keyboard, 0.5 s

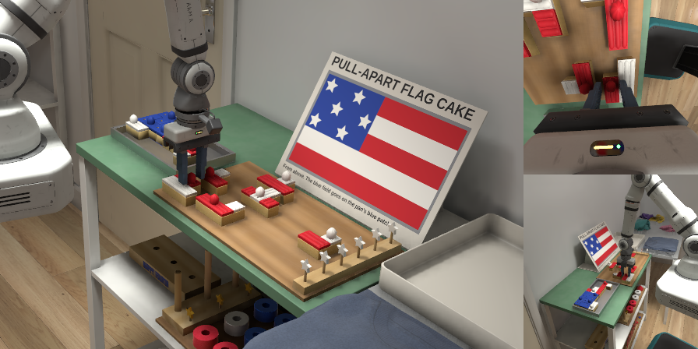R -111 752 1483, 0 100 0, -77 0 -63, 34. Base. Camera 803, 2 45 89, 100 -5 0

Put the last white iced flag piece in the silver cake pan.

> e1 x34
